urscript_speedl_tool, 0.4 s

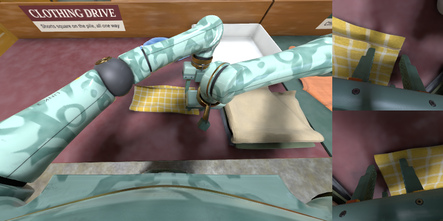R 117 383 214, -1 97 24, -100 -2 2, 40. L 116 386 299, -3 98 -22, 100 2 -2, 43. Base. Head 0 62. Camera 404, 0 88 47, 100 0 0

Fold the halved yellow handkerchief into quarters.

speedl(in_tool([0.000, 0.001, 0.008, 0.00, 0.00, 0.00]), a=5) # right
rq_move(162) # right
speedl(in_tool([0.000, -0.002, 0.009, 0.00, 0.00, 0.00]), a=5) # left
rq_move(156) # left
set_base([0.000, 0.000, 0.000])
set_head([0.00, 0.00])
